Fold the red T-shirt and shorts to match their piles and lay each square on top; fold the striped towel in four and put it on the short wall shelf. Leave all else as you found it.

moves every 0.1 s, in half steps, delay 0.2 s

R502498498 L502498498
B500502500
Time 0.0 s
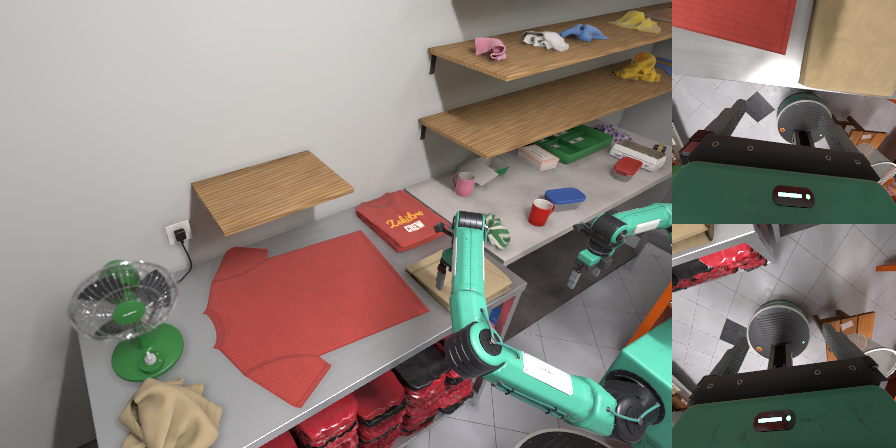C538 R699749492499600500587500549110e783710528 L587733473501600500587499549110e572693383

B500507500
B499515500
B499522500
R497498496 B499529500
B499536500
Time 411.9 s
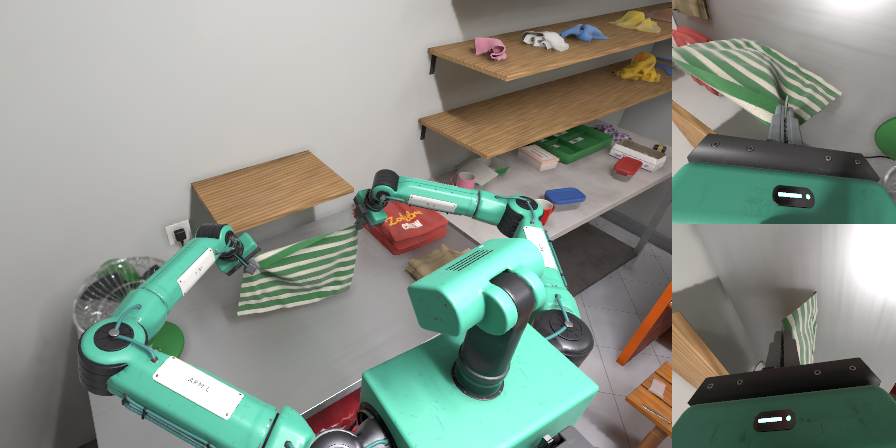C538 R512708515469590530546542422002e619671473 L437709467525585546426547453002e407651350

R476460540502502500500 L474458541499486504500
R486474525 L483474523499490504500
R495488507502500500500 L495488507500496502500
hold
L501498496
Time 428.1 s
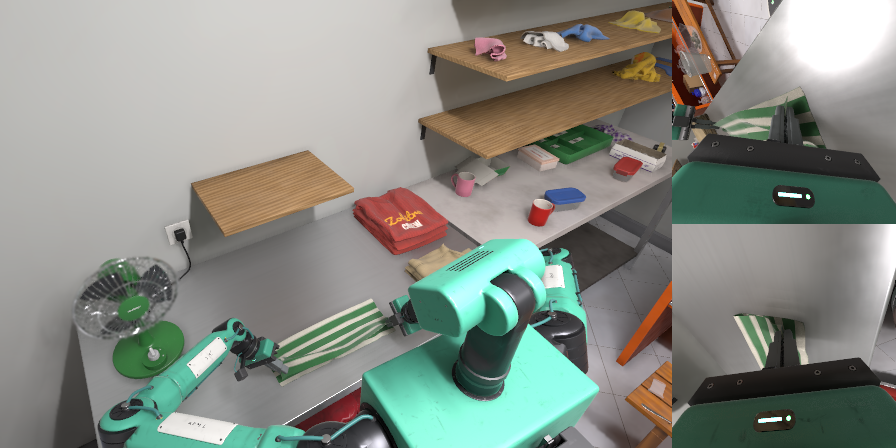C538 R540776470462583541540554426002e650706460 L460777424565576500425564515002e403700341

R499490504500500498500 L493446530498472502500e494470499
R499492504 L491452532496472501500e494468501
R497492505498500498500e491488508 L489458534494470501500e497476505
R497492505 L489462532494470501500e499482506
R496492503 L489462534494468499500
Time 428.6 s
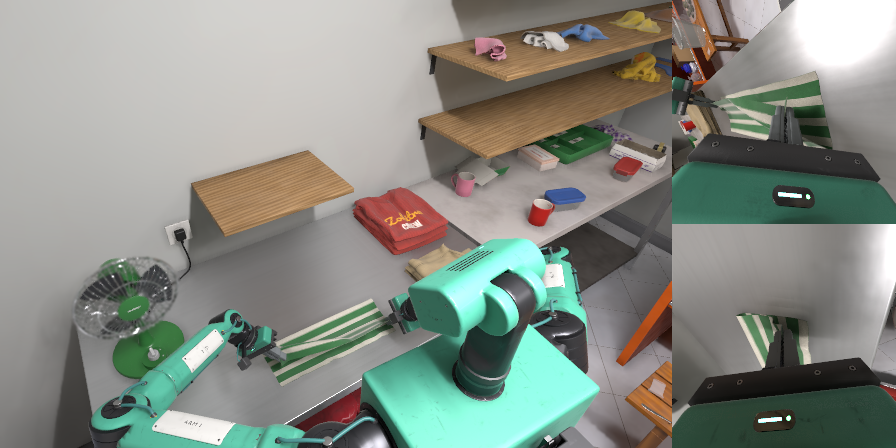C538 R539775471463584540540554426002e649705461 L458767430563577510422563499002e401694340

R498494502 L488466536492468499500
R498492502500500500500 L488468538490468500500
R499492504 L488474538490468502500
R499494504500500498500 L487482534492468501500
R499494504 L487490533492466499500
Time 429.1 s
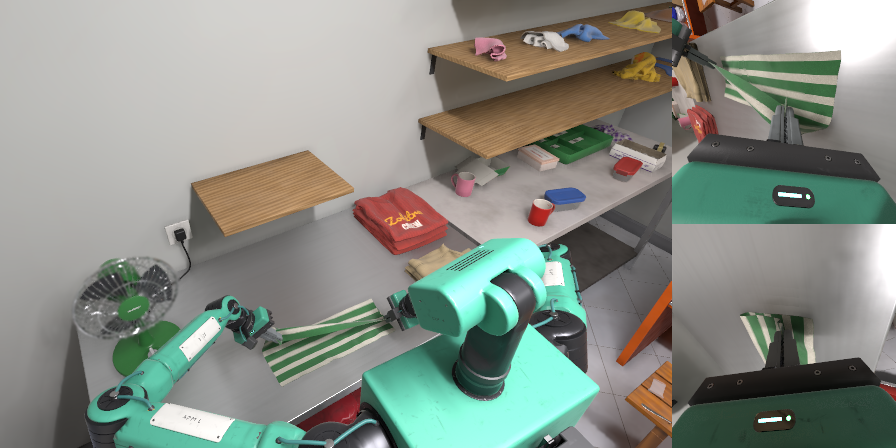C538 R538773472463584539541553425002e648703462 L454758440558578522427562472002e401689341

L487496531491466497500
R500496502500500500500 L489502530491468495500
R500496502 L490504528491468495500
R501496504 L490506526489468498500
R500498502 L490508524491472497500
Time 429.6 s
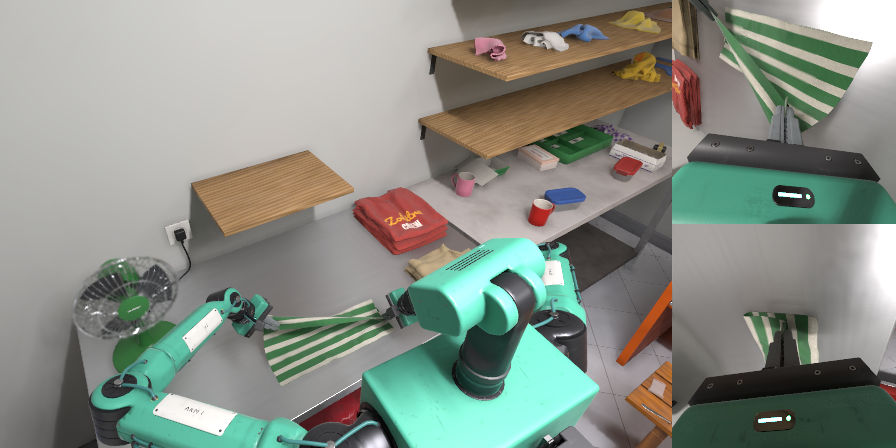C538 R538772473464585539541552425002e647703462 L451756449552580532440560446002e402686345

L491512520491476495500
R502500500 L492518515493478495500
R502500502 L492522511493480495500
L495514505
hold
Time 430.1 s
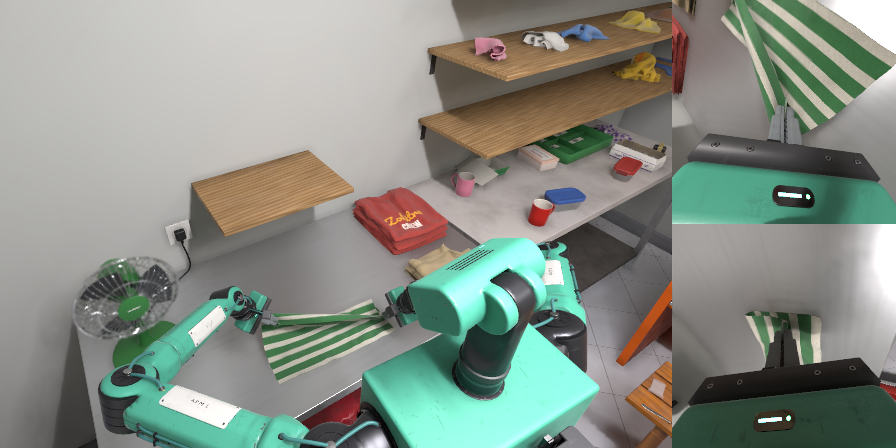C538 R537772474464585539541552425002e647702463 L449760456547581537458557429002e403686350

L498498498500498500500
hold
L498500498
L496506501
R504498497 L493514505
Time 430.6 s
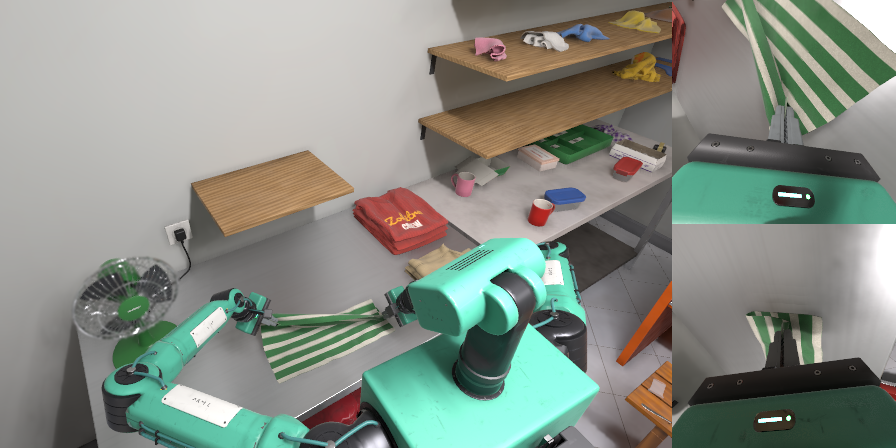C538 R537772475463585539541552425002e647702463 L449762457546580537463556426002e404687351

L491518506500500502500
L490518502502504502500
R504500497 L495506493505514503500e503508504
L499496482509524505500e500506498
R505500495 L504488473511528506500
